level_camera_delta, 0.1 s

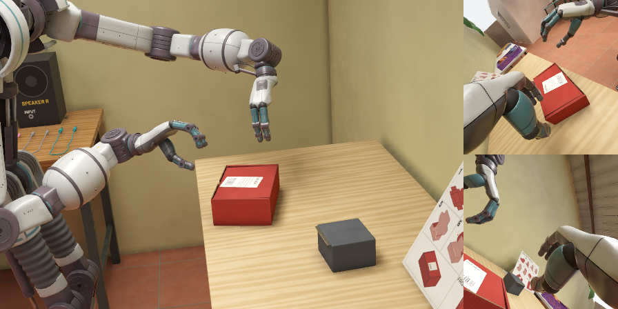R -157 615 1684, 74 47 -49, 49 -87 -9, 56, tips 22 19 153, 30 96 154, 6 96 154. L 46 639 1902, 7 100 -3, 16 2 99, 60, tips 21 -18 154, 30 -98 155, 5 -98 155. Base. Camera 823, -3 35 94, 100 8 0

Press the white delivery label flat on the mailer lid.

R499502499500500500501t500500500i500500500m500500500 L500501499500500500500t500500500i500500501m500500500 B500500500
